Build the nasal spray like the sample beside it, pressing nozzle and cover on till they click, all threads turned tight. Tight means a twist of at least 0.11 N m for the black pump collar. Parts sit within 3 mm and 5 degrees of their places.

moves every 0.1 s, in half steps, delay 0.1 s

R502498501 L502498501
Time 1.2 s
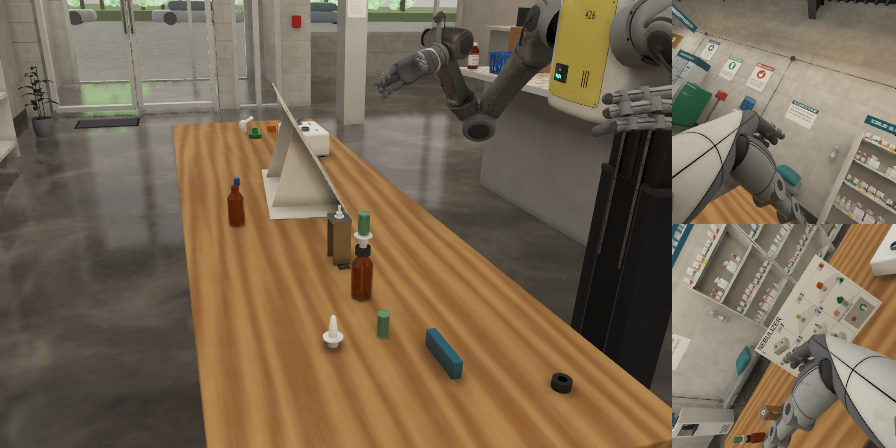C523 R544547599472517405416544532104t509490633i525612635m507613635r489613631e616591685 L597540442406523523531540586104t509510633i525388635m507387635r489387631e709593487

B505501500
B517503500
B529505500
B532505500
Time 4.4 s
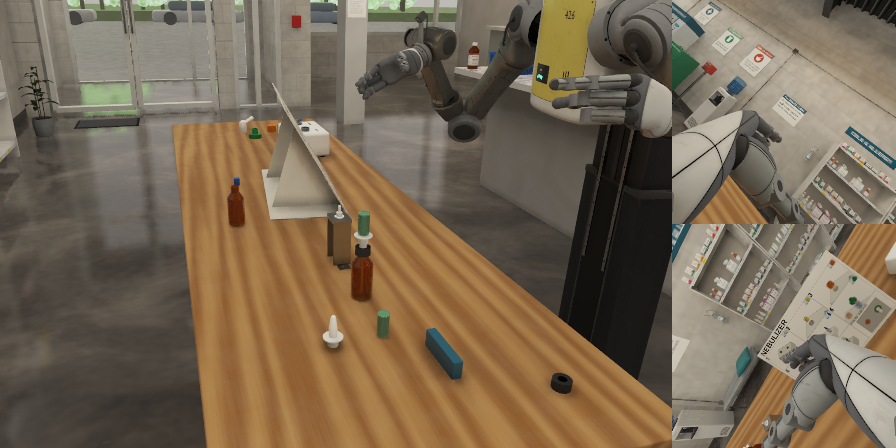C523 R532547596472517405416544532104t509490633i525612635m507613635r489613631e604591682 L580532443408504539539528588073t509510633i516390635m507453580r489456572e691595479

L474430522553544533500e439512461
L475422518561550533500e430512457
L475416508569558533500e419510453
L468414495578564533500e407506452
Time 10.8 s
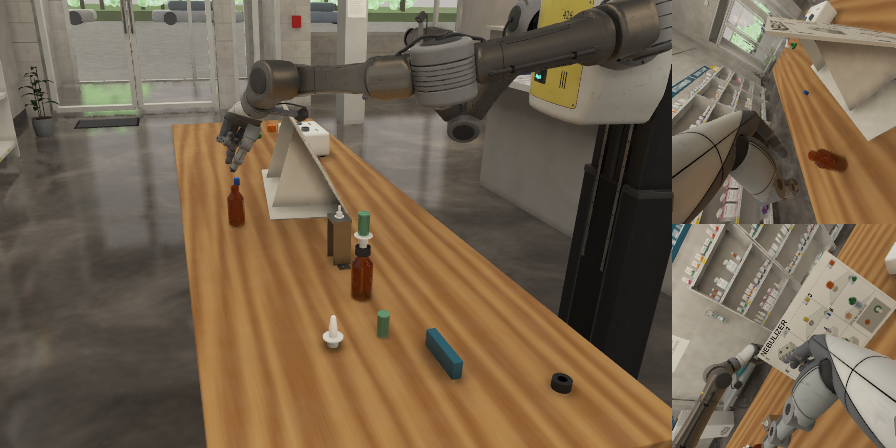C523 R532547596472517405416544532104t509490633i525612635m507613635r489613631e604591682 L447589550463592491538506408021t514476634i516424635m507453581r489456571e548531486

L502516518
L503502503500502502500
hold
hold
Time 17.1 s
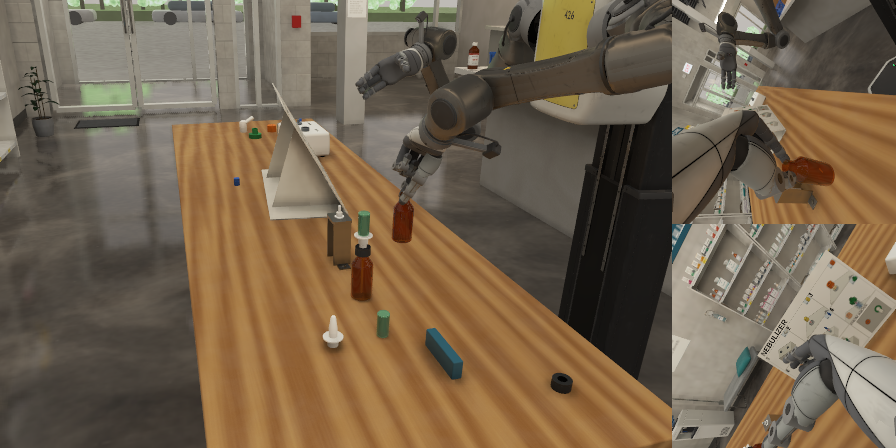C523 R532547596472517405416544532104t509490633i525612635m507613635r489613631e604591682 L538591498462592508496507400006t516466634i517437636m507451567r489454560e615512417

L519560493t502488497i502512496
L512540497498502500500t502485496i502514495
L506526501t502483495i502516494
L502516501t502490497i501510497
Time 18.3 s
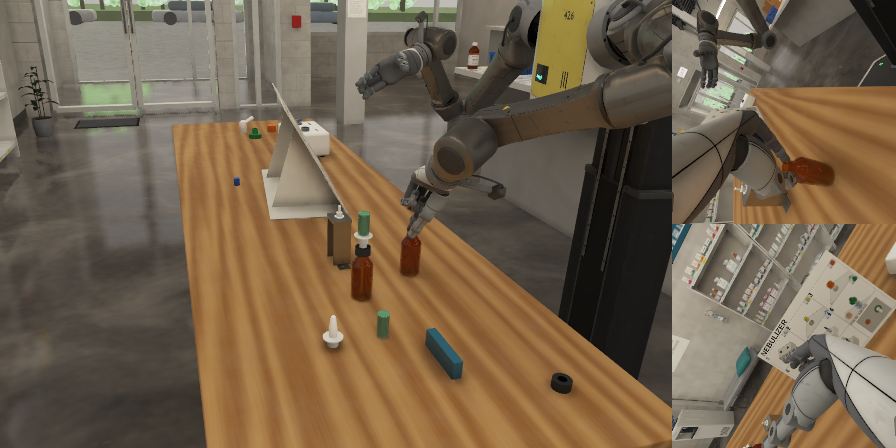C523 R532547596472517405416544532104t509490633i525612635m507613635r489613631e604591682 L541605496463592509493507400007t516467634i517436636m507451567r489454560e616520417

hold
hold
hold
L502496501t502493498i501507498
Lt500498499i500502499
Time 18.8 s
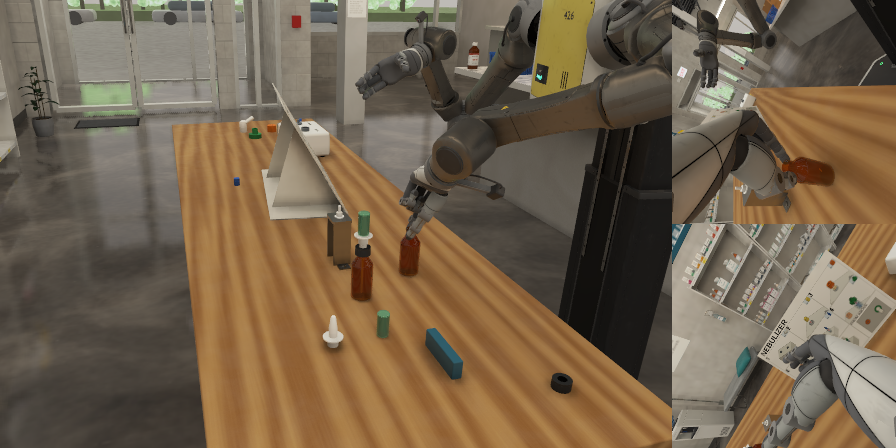C523 R532547596472517405416544532104t509490633i525612635m507613635r489613631e604591682 L541605496463592509493507400007t516467634i517436636m507451567r489454560e615520417

Lt500501500i500499500
hold
Lt500501500i500499500
Li500499500
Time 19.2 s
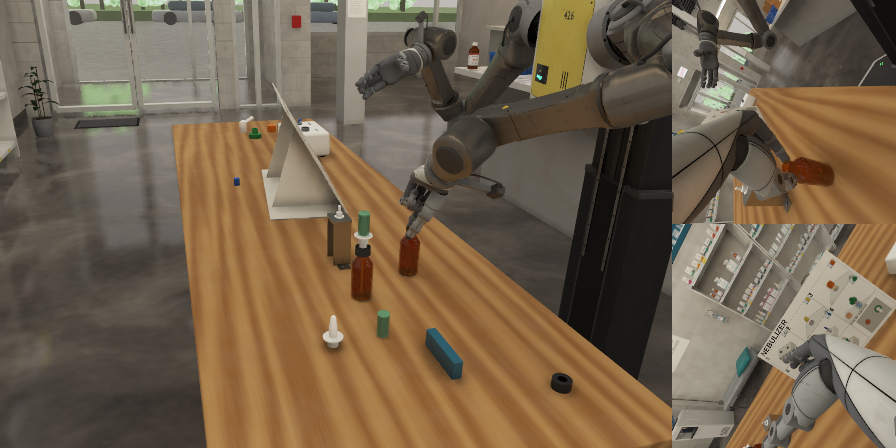C523 R532547596472517405416544532104t509490633i525612635m507613635r489613631e604591682 L541605496463592509493507400009t515468634i517435636m507451567r489454560e615520417

Lt500503500i500497500
Lt499504500i499494500m500502503r500501503
Lm500500505r500501506
Lt500501500m500501509
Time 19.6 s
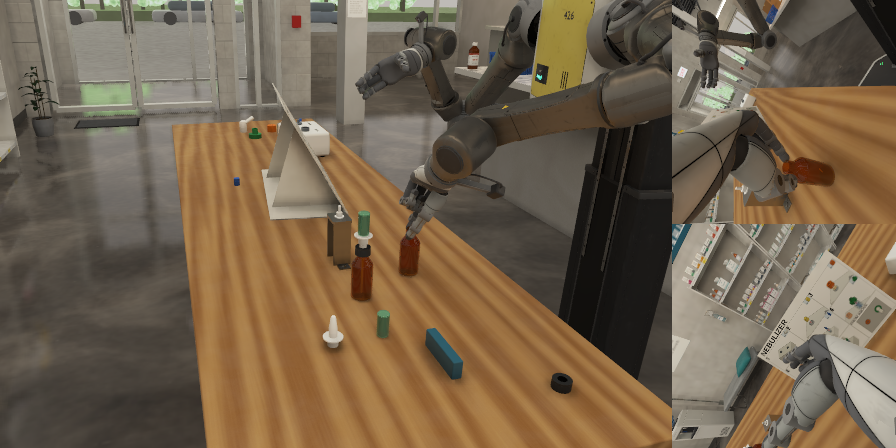C523 R532547596472517405416544532104t509490633i525612635m507613635r489613631e604591682 L541604496463592509493507400013t515471634i517432636m507451568r489454561e615520417

R498500499t500501500i500499500m500498500r500498500 L502494501t500499500m500501507r500501506
R476508483503494503500t501505501i500495501m500495500r500495500 L502468501t500502500i500497500m500499504r500501505
R455518465506488507500t501508501i500492501m500492500r500492500 L497442503t499503500i500495500m500500502r500502504
R449532442507484511500t502510500i500490500m500490500r500490500 L468440514500492498500m500500502r500501503
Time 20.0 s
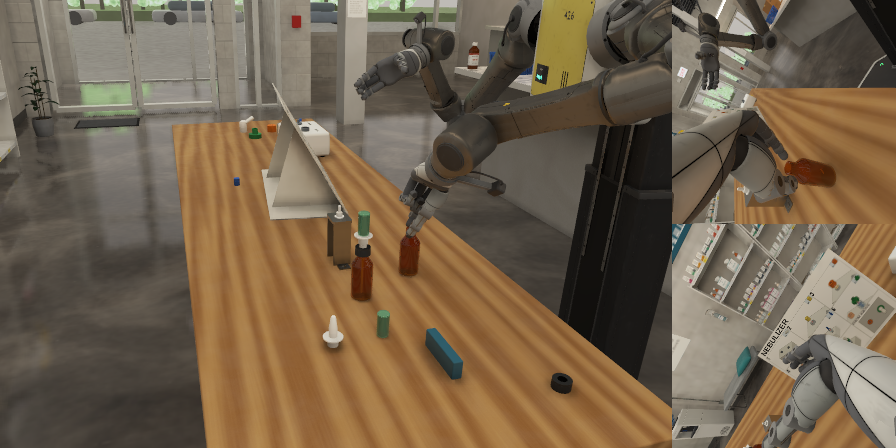C523 R530548594474517405415543531103t509492633i525610635m507611635r489611631e602591681 L541602496463592509493507400015t515472634i516428636m507453576r489455568e616518417

R457544424509480514500t502510500i500490500m500489500r500489500 L440450524500486498500t500497500i500504500m500501504
R468552415509478514500t502510500i500491499m500489500r500489500e473514455 L419460531501482498500t501494500i500507500
R477554411509480514500t502510500i500491500m500489500r500489500e476516452 L409466534501478498500t501494500
R487556411509480514500t501505500i500496500m500495500r500495500e477514454 L406472536500476498500t501495500i500505499
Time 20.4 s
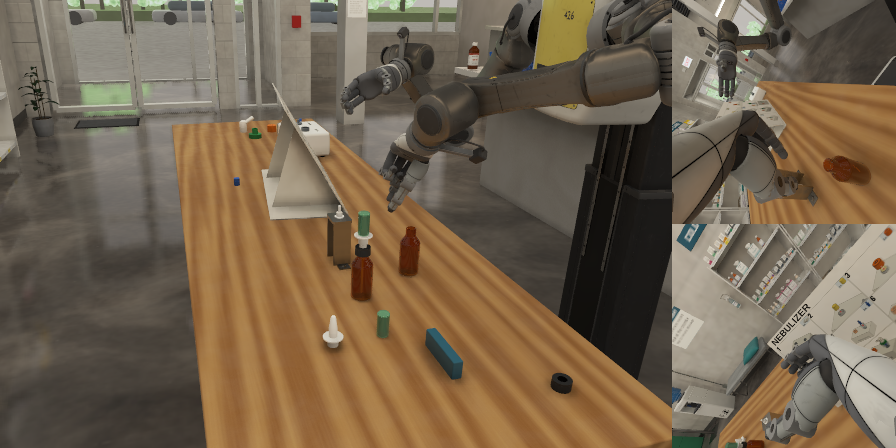C523 R520557579486521403408533520077t511504634i525598636m506598635r489598631e595593674 L529591501464593506502507400015t515472634i516428636m507453580r489456571e609517419

R495554411509480512500t501504500i500496500m500495500r500496500 L410476536500478498500t500495499i501507498m499500499r500500499
R499556410509480512500t500504500i500497500m500499500 L427488531500482500500t500499500i500501500m499500500r500501500
R503558409509480514500t501520498i499488499m500494499 L450500522500488502500t500498500i500502500r500501500
R508558412509480514500t500501500i500499500m500499500 L476504510500494502500t500492498i501507498m500500498r500500498
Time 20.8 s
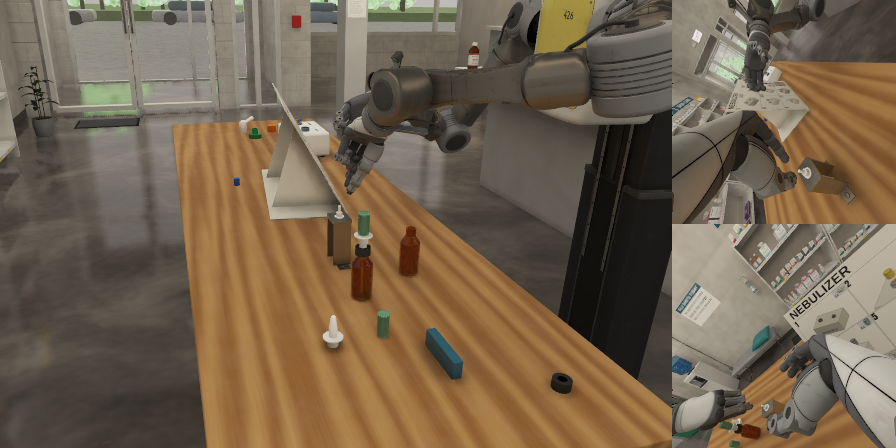C523 R518568561497527404404525509065t512510634i525592635m506591635r489592631e590595664 L511586507466594500516506402006t516466634i517434635m507453580r489456571e594522426

R514558410509478514500i500501500e475504456 Lt500500501i500499500m500500501r500499500
R518560411509478514500 Lt500502500m500500501
R523560414509480512500
R526562418509480512500 Lr500500501
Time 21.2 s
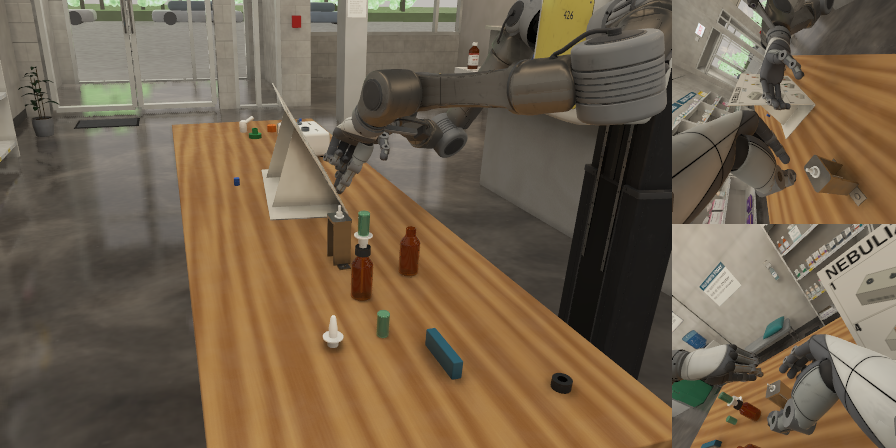C523 R521583539511535407401513493060t512513634i525589635m506589635r489591631e585596656 L506587509465594499520507402004t516465634i517435635m506453580r489456571e592524427

R533562420509480514500
R540562427509480514500
R546560434509480512500e485500460
R541550447509484510500 L503498503
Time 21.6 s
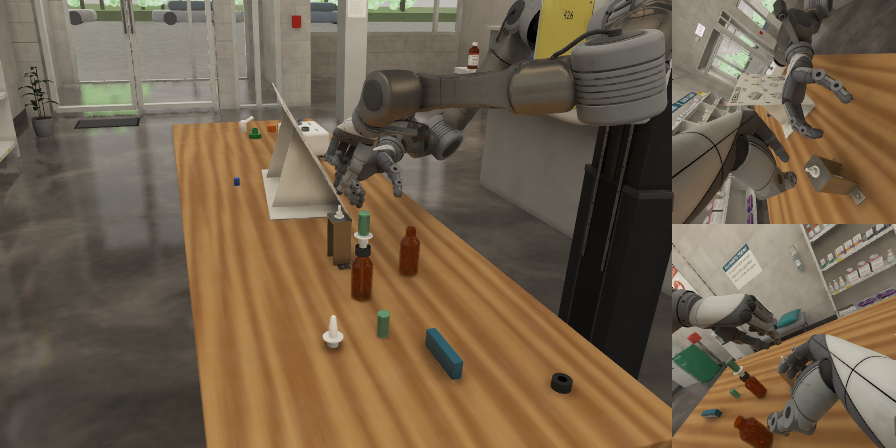C523 R528598521521542412402504478061t512512634i525589635m506589635r489591631e580596647 L506587509465594499520507402007t516466634i517433635m506453581r489456572e592524427

R534536463506488507500
R521518483503494503500
hold
hold
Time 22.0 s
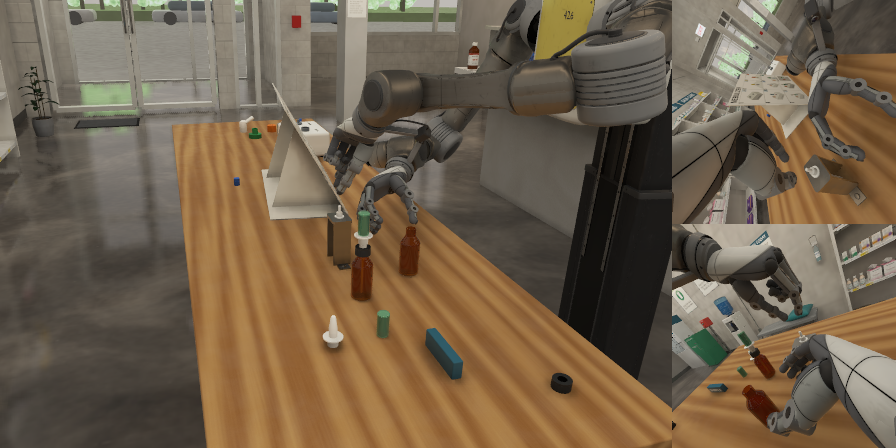C523 R535606513527548416405500470061t512512634i525589635m506589635r489591631e579596642 L506587509465594499520507402007t516467634i517433635m506453581r489456572e592524428

hold
hold
hold
R503496503
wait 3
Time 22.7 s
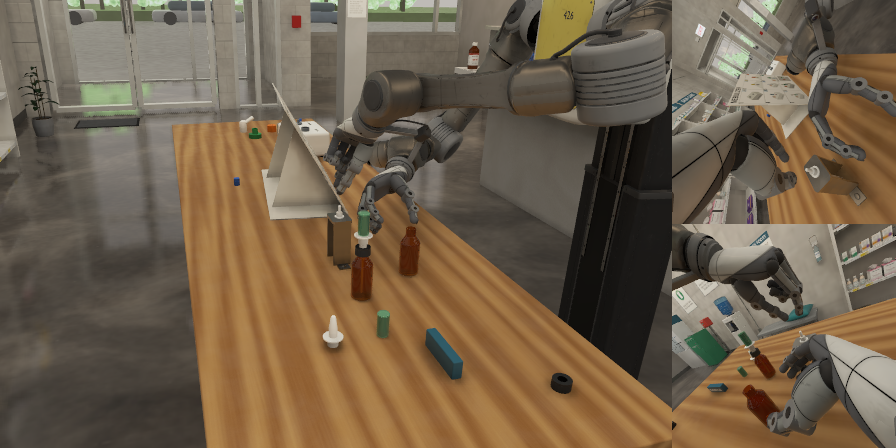C523 R535606513527548416405500470061t512512634i525589635m506589635r489591631e579596642 L506587509465594499520507402007t516467634i517433635m506453581r489456572e592524428

R506508482t500501500i500499500m500499500r500499500
R512518464t500502500i500498500m500498500r500498500
R515524458t501505500i500495500m500495500r500495500
R515522458t500508500m500498500
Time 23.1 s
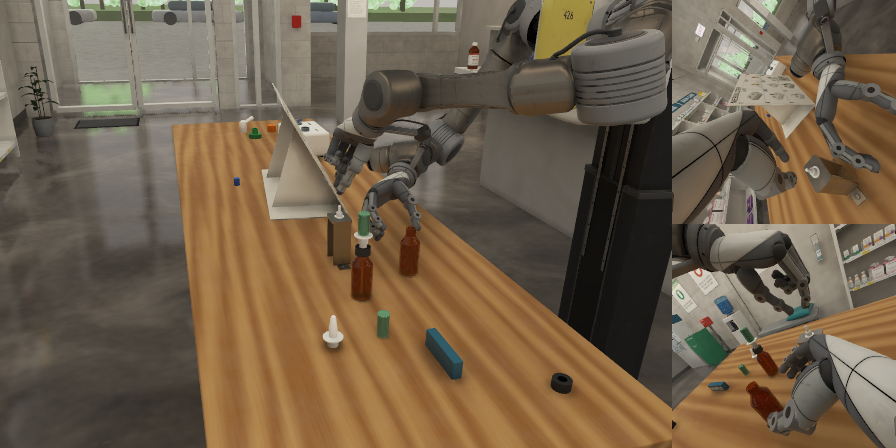C523 R536609508527547416405500469059t512513634i524588635m506588635r489589631e579597639 L506587509465594499520507402007t516467634i517433635m506453581r489456572e592524427

R514518462t500501500i500499500r500499500
R513514466t500501500i500499500m500499500r500499500
R511510469t500499500r500499500
R510508473
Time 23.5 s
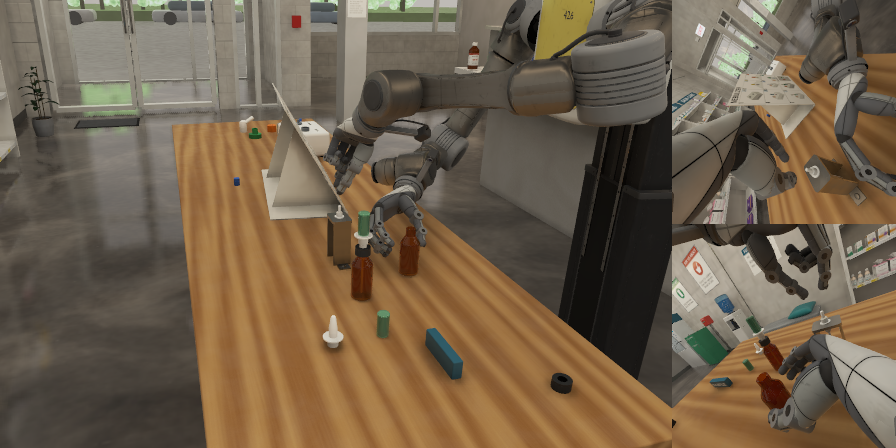C523 R539613499527548416405500469052t513517634i525585635m506586635r489586631e581599631 L506587509465594499520507402007t516467634i517433635m506453581r489456572e592524428

R507504486
hold
hold
Rt500501500i500498500m500498500r500498500
Rt501505500i500495500m500495500r500495500
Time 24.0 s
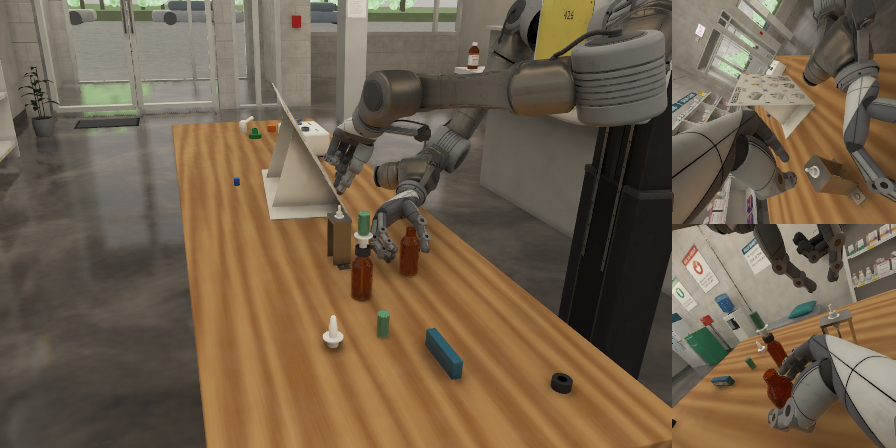C523 R540614496527548416405500470052t513517634i524585635m506585635r489585631e582599627 L506587509465594499520507402007t516467634i517433635m506453581r489456572e592524428

Rm500495500r500495500
Ri500495500m500495500r500495500
Rt501504500i500495500m500495500r500495500
Ri500495500m500495500r500495500
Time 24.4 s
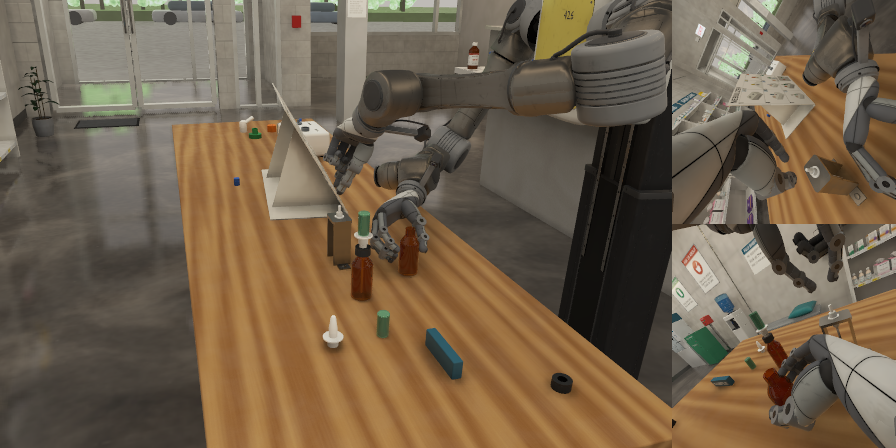C523 R540614496527548416405500470042t514521634i524580635m506580635r489580631e582599627 L506587509465594499520507402007t516467634i517433635m506453581r489456572e592524428

Rt501504500i500495500m500495500r500495500
R502498501t501504500i500495500m500495500r500495500
Rt500499500i500495500m500500499r500495500
Ri500495500m500501500r500495500
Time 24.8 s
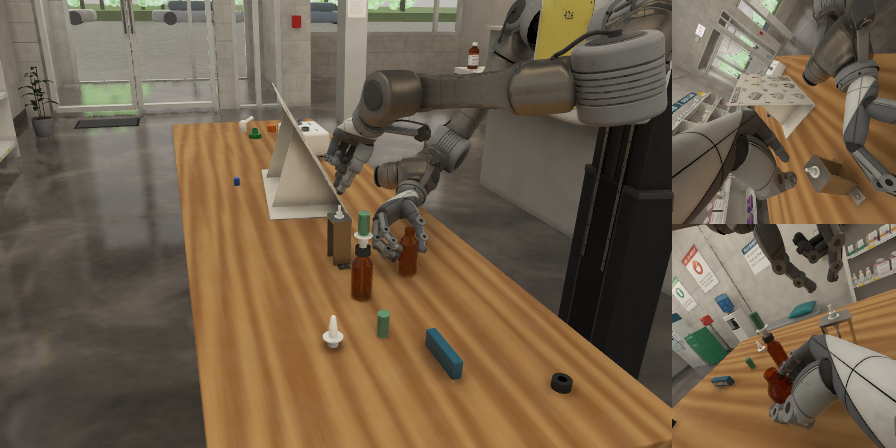C523 R540614496527548416405500470035t514523634i524574636m506575636r489574631e582599627 L506587509465594499520507402007t516467634i517433635m506453581r489456572e592524428

Rt501512498i500495499m500496499r500495500
Rt503526494i499490497m500492498r500497499
Rt504536489i498486495m500489497r500496499
R502500501t503533489i498485494m500491497r500495498
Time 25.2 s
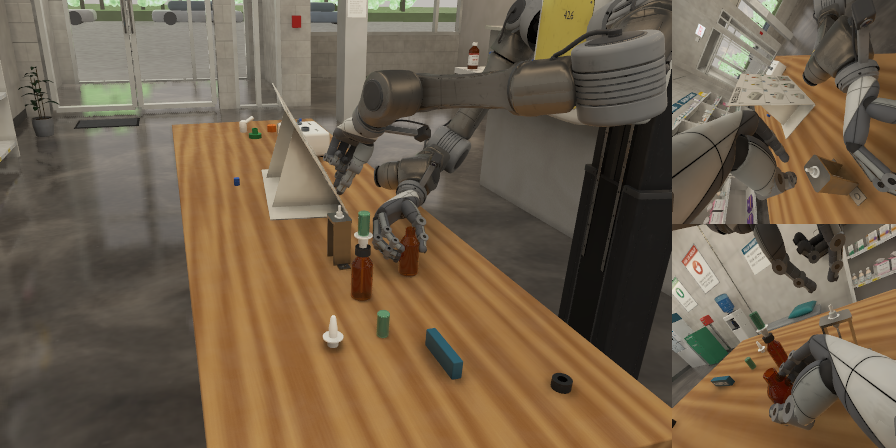C523 R540614496527548416405500470032t514524634i525571636m506574635r489571632e582599627 L506587509465594499520507402007t516467634i517433635m506453581r489456572e592524428

R500502502t503533489i498483494m500489497
R500506502t503532490
Rt503532490
R500506502t503533490
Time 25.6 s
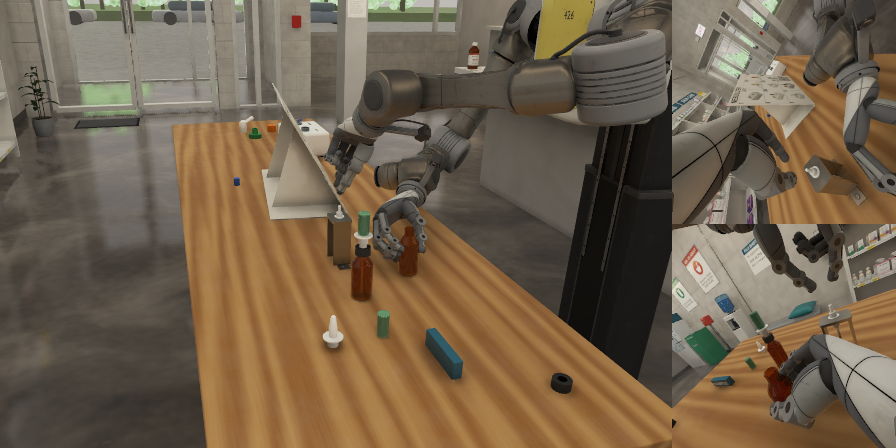C523 R540614496527547416405500470031t514525634i524571635m507573635r489571631e581599627 L507587509465594499520507402007t516467634i517433635m506453581r489456572e592524428

Rt503533489r500496499
Rt503533489
Rt503533489
Rt503533489 L500502502
Rt503533489 L503520503
Rt503533489i499484495 L503538503e497520505
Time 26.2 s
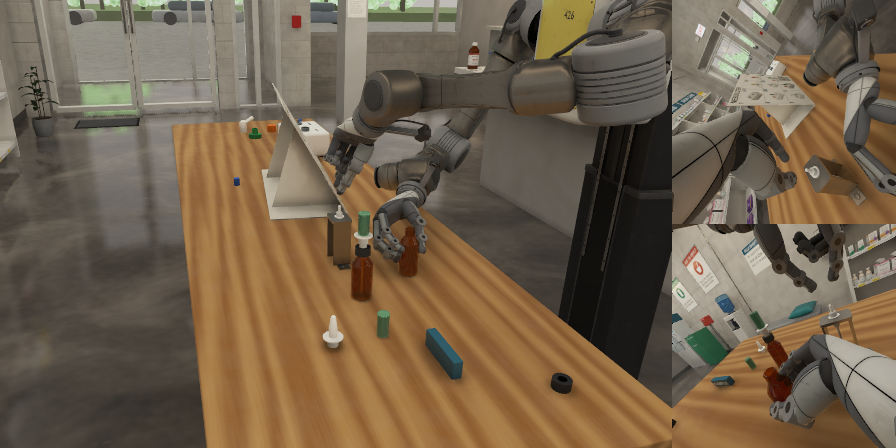C523 R540614496527547416405500470031t514525634i524571635m507573635r489571631e581599627 L506587509465594499520507402007t516467634i517433635m506453581r489456572e591525428

Rt503533489 L501540504e497520505
Rt503533489 L501534504e494520508
Rt503533489 L502528501
Rt503533489 L500518502
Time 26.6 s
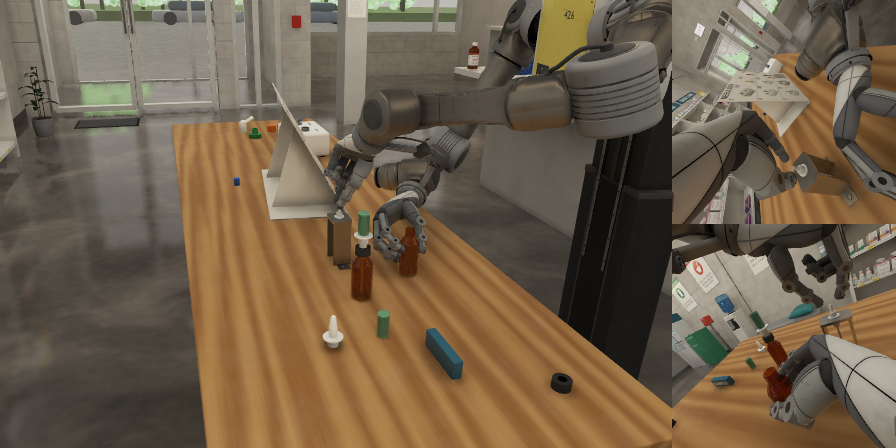C523 R540615496527548416405500470031t514525634i526571635m507573635r489571631e581599627 L507596509465594499520507402007t516467634i517433635m506453581r489456572e591529429

Rt503533489 L500508502
Rt503533489
Rt503533489
Rt503533489 Lt500499500i500501500
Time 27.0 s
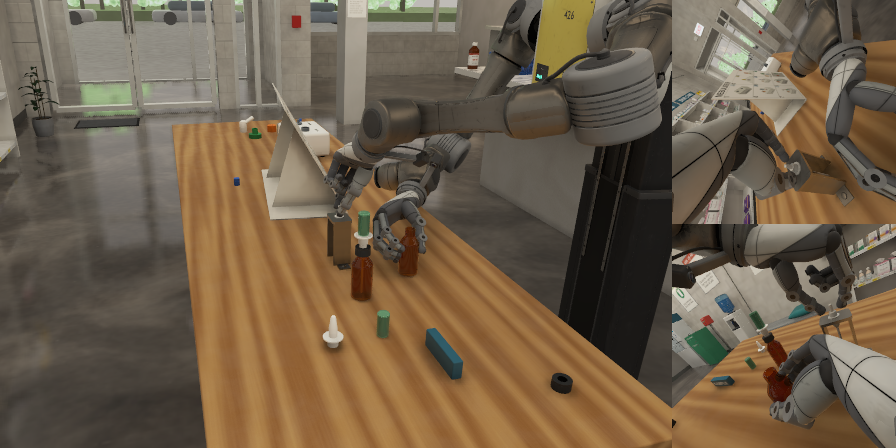C523 R540615496527548416405500470031t514525634i526571635m507573635r489571631e581599627 L507599509465594499520507402007t516467634i517433635m506453581r489456572e591531429

Rt503533489 Lt501496500i500504500
Rt503533489
Rt504533489 Li500504500
Rt504533489 Lt500497500i500505500
Rt504533489
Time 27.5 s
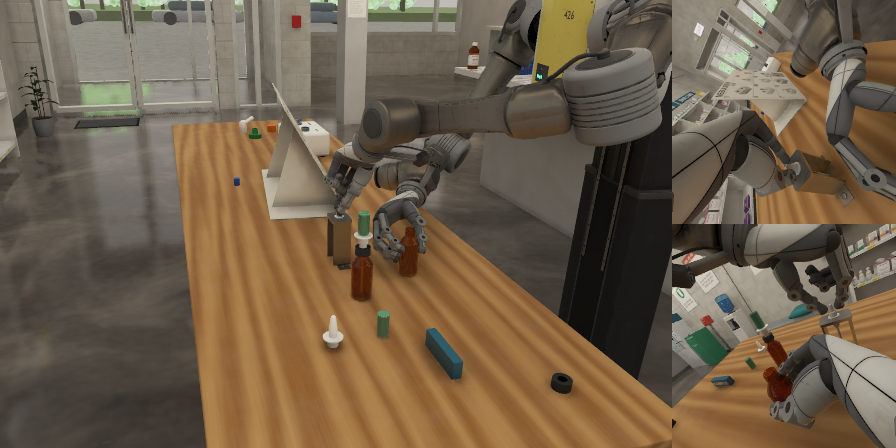C523 R540615496527548416405500470031t514525634i526571635m507573635r489571631e581599627 L507598509465594499520507402001t516463634i517437635m506453581r489456572e591531429

Rt504533489 Lt500497500i500505500
Rt504533489 Lt501497501i501505500
Rt504533489 Li501505500
Rt504533489 Lt500498499i501503498m500500499r500500499
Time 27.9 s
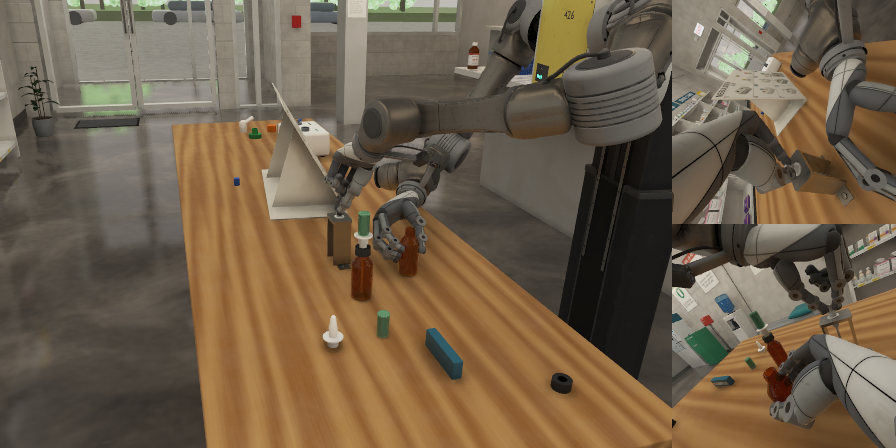C523 R540615496527548416405500470031t514525634i526571635m507573635r489571631e581599627 L507598509465594499520507402000t517461635i518441636m506453581r489456572e591531429

Rt504533489 Lt500496498i500505498m500500497r500500497
Rt504533489 Lt501494498i501505498m500500496
Rt504533489 Lt501493498i501507498r500500497
Rt504533489 Lm500500497r500500497
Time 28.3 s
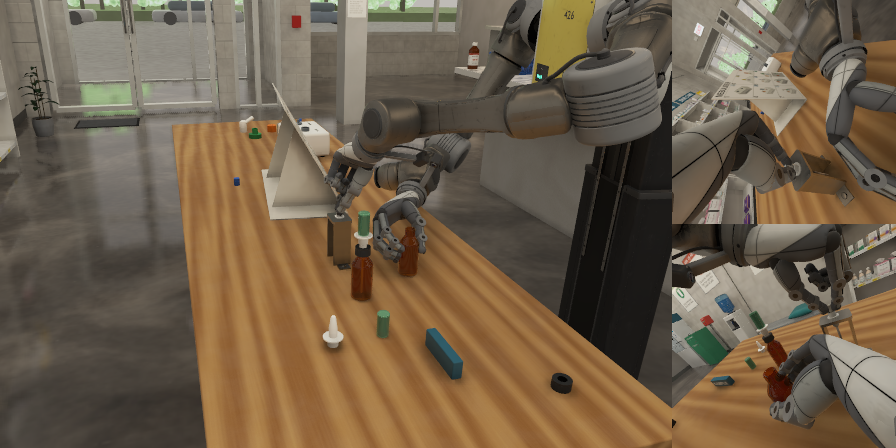C523 R540615496527548416405500470031t514525634i526571635m507573635r489571631e581599627 L507598509465594499520507402000t517460634i518442636m506453577r489456569e591531429

Rt504533489 Lm500500497
Rt504533489m499489496 L502496501
Rt504533489 L503482503498498500500i501507498m500500498r500499498
Rt504533489 L501464504
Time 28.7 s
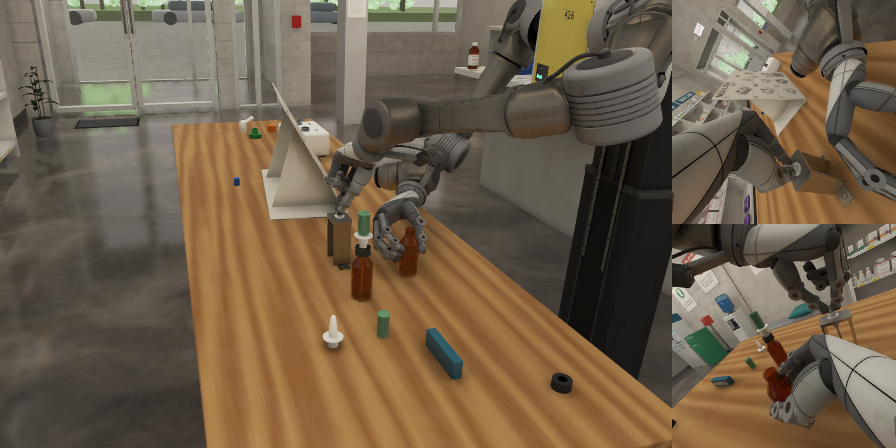C523 R540615496527548416405500470031t514525634i526571635m507573635r489571631e581599627 L507598509465594499520507402000t517460634i518442636m506453574r489456566e591530429

Rt504533489 L500444502
Rt504533489 L502428501
Rt504533489i497484495 L502420501
Rt504533489 L502416501
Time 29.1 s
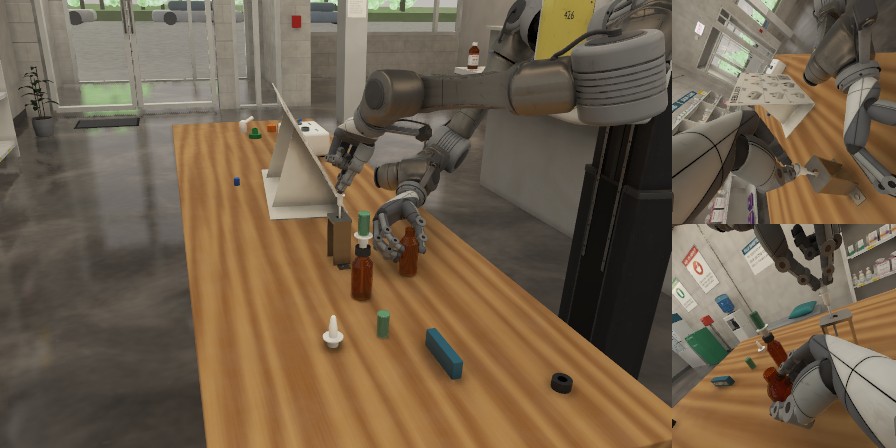C523 R540615496527547416405500470031t514525634i526571635m507573635r489571631e581599627 L507585509465594498521506402000t517460634i518442636m506453573r489455565e591524428

Rt504533489 L504416501500502500500
Rt504533489 L514422499500504500500
Rt504533489 L546450485500510500500
Rt504533489 L577478470500516500500
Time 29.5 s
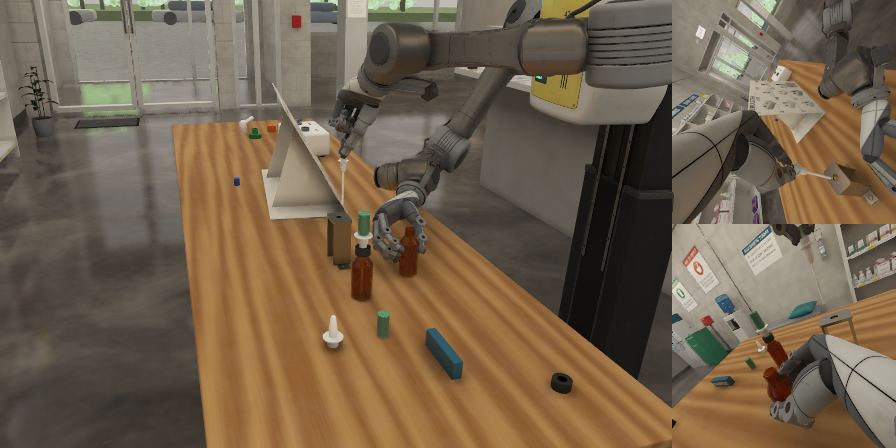C523 R539614496527547416405500470031t514525634i524571635m507573635r489571631e581599627 L509568508464593499519506402000t517460634i518442636m507453573r489455565e593514426

Rt504533489 L594498462500520498500e575462468
Rt504533489 L596510463500520498500
Rt504533489 L590520464500520498500
Rt504533489 L585528468500520498500
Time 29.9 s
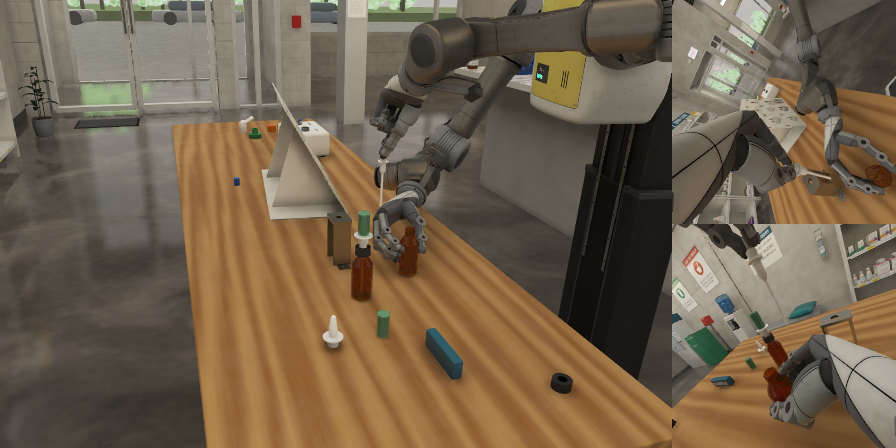C523 R540614496527548416405500470031t514525634i524571635m507573635r489571631e581599627 L529568500464593504505506400000t517460634i518442636m506453573r489455565e609506419

Rt504533489 L564532477500516498500
Rt504533489 L540532485500512498500
R501506504t504533489 L517522494
Rt504533489
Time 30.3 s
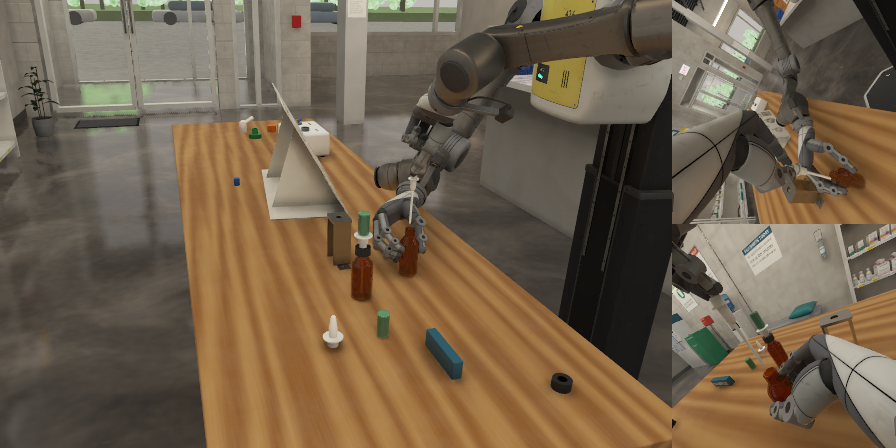C523 R540614496527547416405500470031t514525634i524571635m507573635r489571631e581599627 L541574495465593508494506400000t517460634i518442636m507453573r489455565e620504416

Rt504533489 L503502503
Rt504533489
Rt504533489
Rt504533489 L499510504503500497500
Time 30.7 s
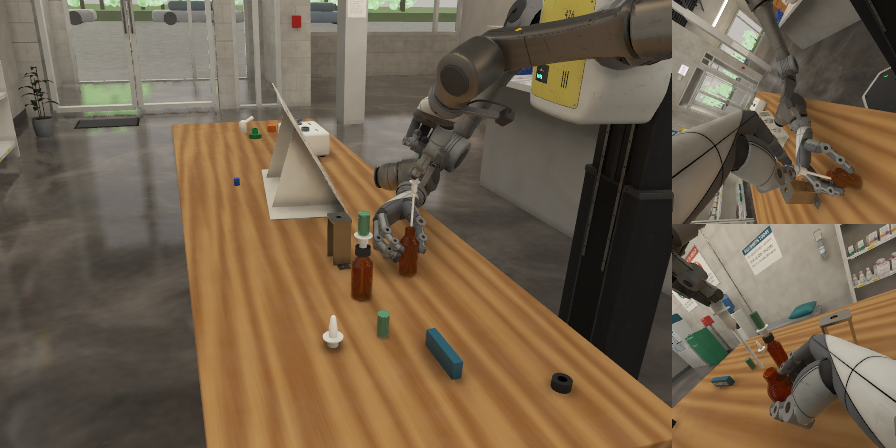C523 R540614496527547416405500470031t514525634i524571635m507573635r489571631e581599627 L541575495465594508494506400000t517460634i518442636m507453573r489455565e620504416

Rt504533489 L497524507507500496500
Rt504533489 L497544505
Rt504533489 L501558504502500500500
Rt504533489 L503562503e484532502
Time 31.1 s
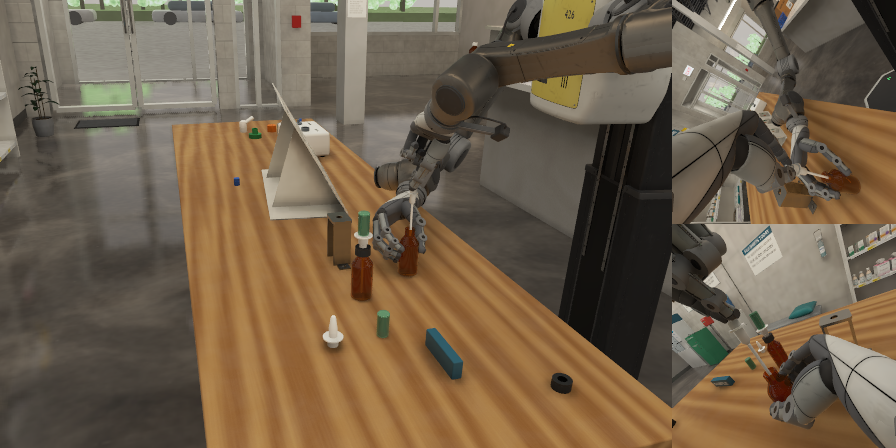C523 R540614496527547416405500470031t514525634i524571635m507573635r489571631e581599627 L540581496467594511494509401000t517460634i518442636m507453573r489455565e619508416

Rt504533489e501502498 L502558501e486528503
Rt504533489 L502548501
Rt504533489 L500540502
Rt503533489 L500530502
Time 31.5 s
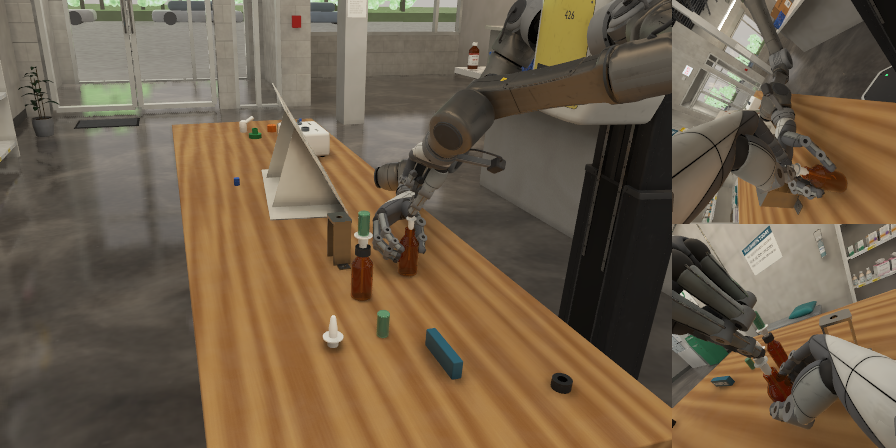C523 R540614496527547416405500470031t514525634i524571635m507573635r489571631e582599627 L541595496467594511494510401000t517460634i518442636m507453573r489455565e616514417

Rt503533489 L502520501
Rt503533489 L503508503
Rt503533489 Lt501495499i501505499
Rt503533489 Lt500498500i500502500
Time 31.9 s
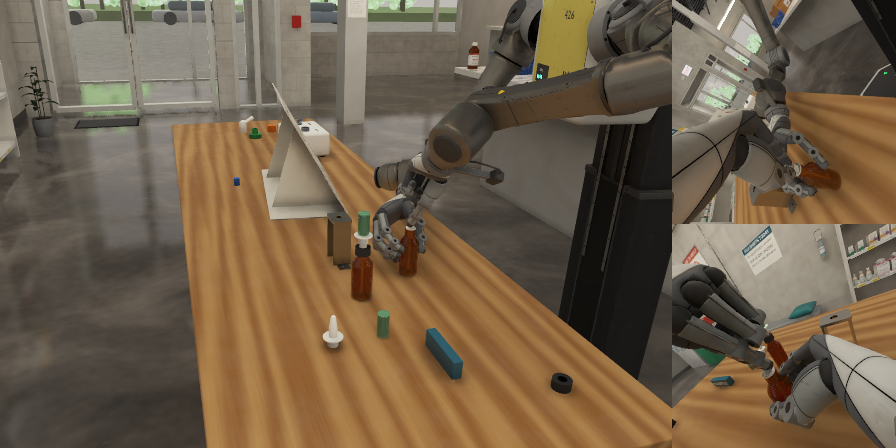C523 R540614496527547416405500470031t514525634i524571635m507573635r489571631e582599627 L541599496467594511494510401000t517460634i518442636m507453573r489455565e615517417

Rt503533489 Lt500501500i500500499
Rt503533489 Li500499500
Rt503533489 Lt500501500i500498500
Rt503533489
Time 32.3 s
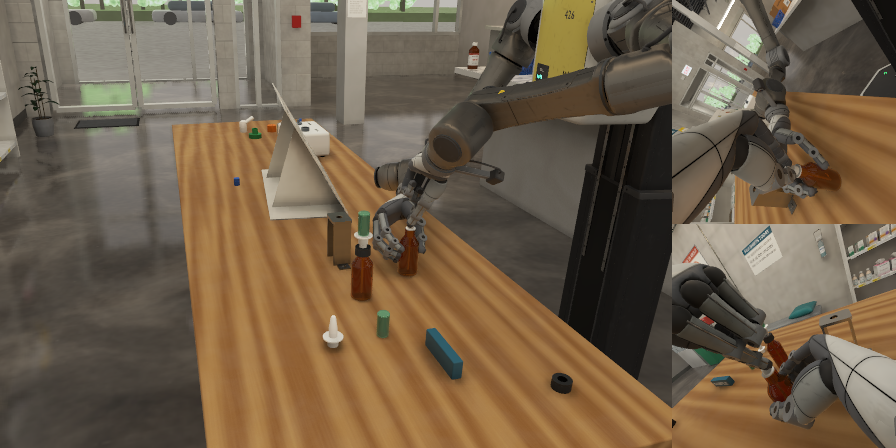C523 R540615496527547416405500470031t514525634i524571635m507573635r489571631e582599627 L541599496467594511494510401000t516462635i518443636m506453573r489455565e615517417

Rt503533489 Lt500502500i499494500
Rt503533489 Lt499506499i498487498m500500502r500501502
Rt503533489 Lt499509499i498481498m500500504r500501504
Rt503533489 Lt499506499i499487498m500500502r500501505
Rt503533489 Lt500501500i500496500m500500502r500500504
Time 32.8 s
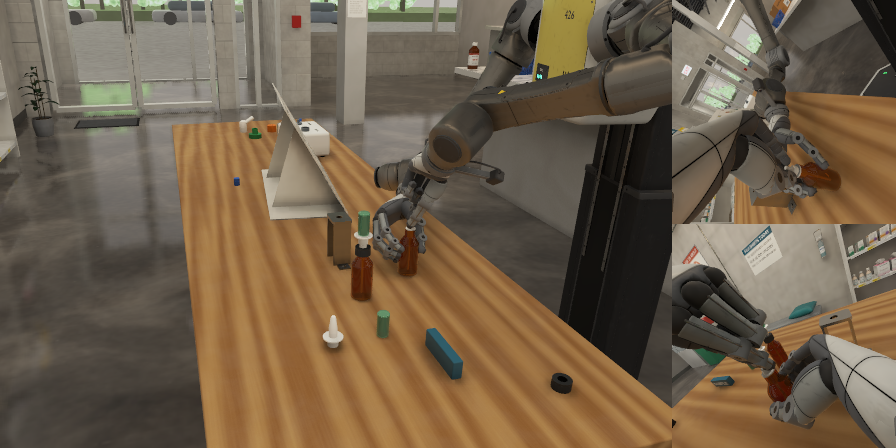C523 R539614496527547416405500470031t514525634i524571635m507573635r489571631e582599627 L541599496467594511494510401007t516468634i517435635m507453575r489456567e615517417

Rt503533489 Lt500498500i500503501m500500502r500500503
Rt503533489
Rt503533489 Lt500498500m500500502
Rt503533489 Lm500500502
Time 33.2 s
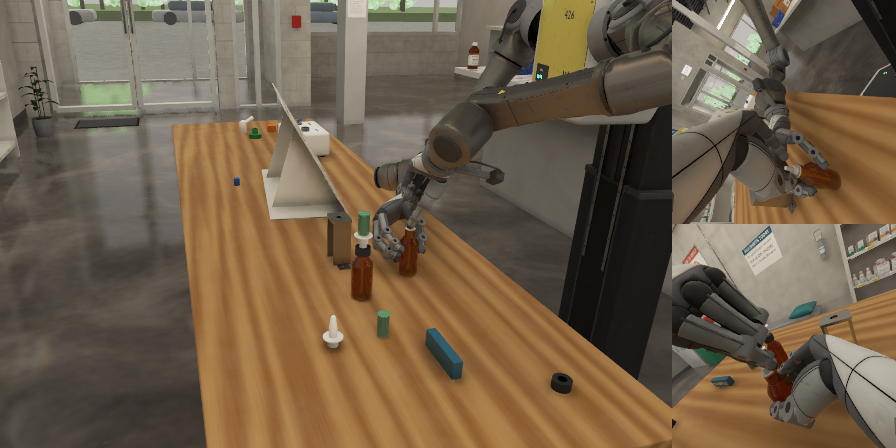C523 R539614496527547416405500470031t514525634i524571635m507573635r489571631e582599627 L541599496467594511494510401011t515469634i517430635m507453578r489456571e615517417

Rt503533489 Lm500500502
Rt503533489 L500496502
Rt503533489 L500484502
Rt503533489 L500470502
Rt503533489 L502454501
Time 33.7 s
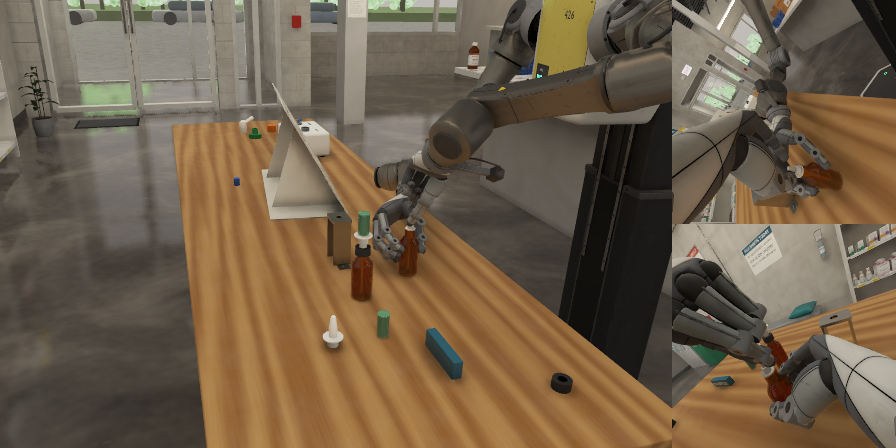C523 R539615496527547416405500470031t514525634i524571635m507573635r489571631e582599627 L541597496467594511494510401009t516467634i517431635m507453580r489456571e616517417

Rt503533489 L502446501
Rt503533489 L500452502
Rt503533489 L501464504
Rt503533489 L500480502
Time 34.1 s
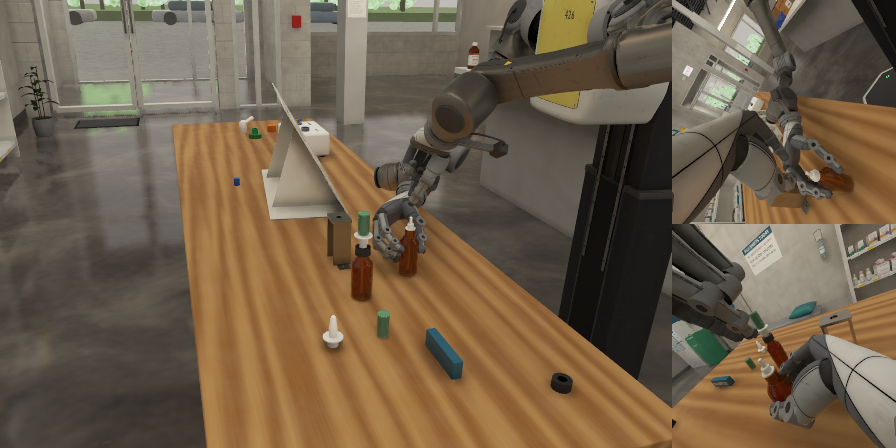C523 R539615496527547416405500470031t514525634i524571635m507573635r489571631e582599627 L541587496467594511494510401009t516467634i517431635m507453580r489456571e618511416

Rt503533489 L500492502
Rt503533489
Rt503533489
Rt503533489
Rt503533489 Lt499505502i500494502m500500505
Rt503533489 Lt497517503i500480503m499499522
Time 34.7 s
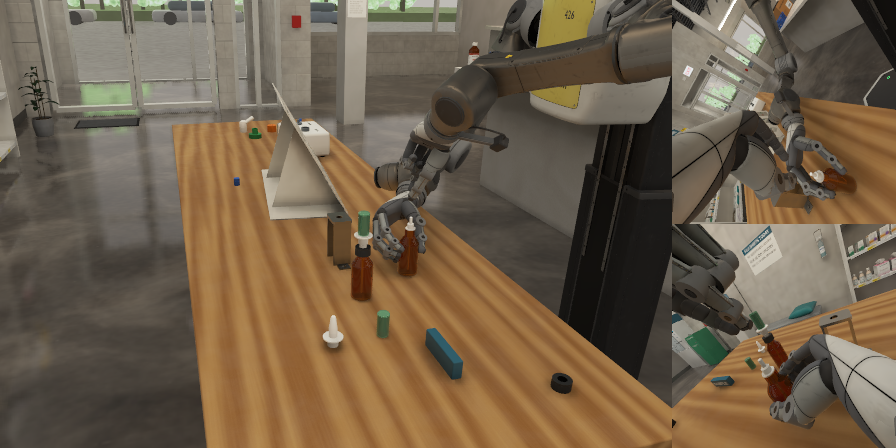C523 R539615496527547416405500470031t514525634i524571635m507573635r489571631e582599627 L541585496467594511494510401009t516467634i517431635m507453580r489456571e618510416

Rt502533489 Lt495531501i506466501m498477544
Rt502533489 Lt494536497i506466498m497442548
Rt502533489 Lt496527496i507476496m500442532
Rt502533489 Li505489497m502456511
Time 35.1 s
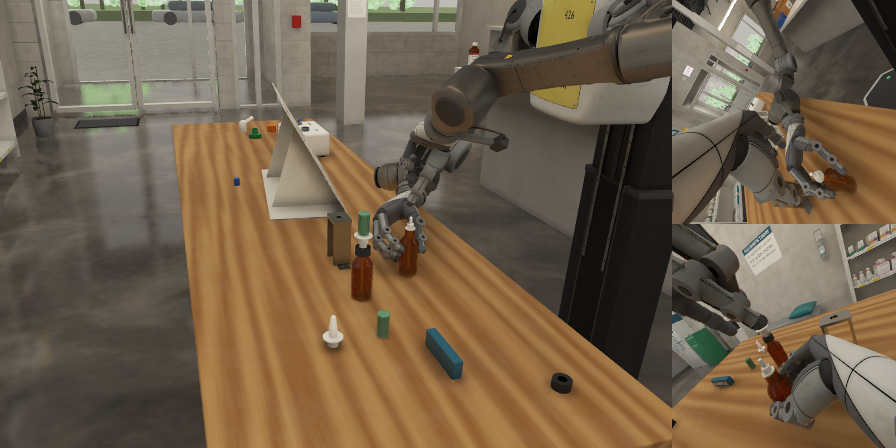C523 R539615496527547416405500470031t514525634i524571635m507573635r489571631e582599627 L541585496467594511494510401063t511495636i521399637m505433624r489456571e618510416

Rt502533489 Lm503481501
Rt502533489
Rt502533489 L503500497t501496501i501497499m500503500
Rt502533489 L514506474499500496500t501492501i500500499m500508500
